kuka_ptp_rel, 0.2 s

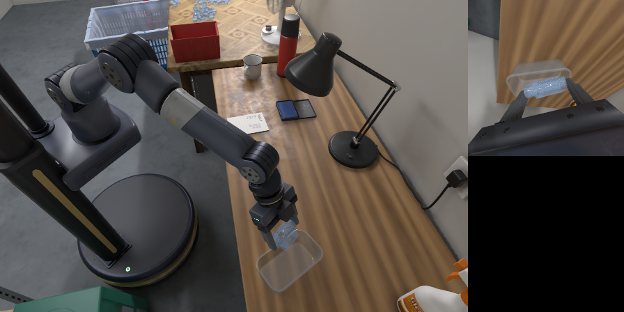R joints 85 66 42 -6 49 14, 108 -717 866, -4 -40 -92, 99 -10 0, 79. Torso joints 470. Camera -181 -812 1520, 49 40 -77, 60 -80 -3

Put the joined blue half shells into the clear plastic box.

PTP_REL {A1 0.58, A2 4.30, A3 -8.37, A4 -2.23, A5 4.56, A6 6.22}
GRIP(69.8)
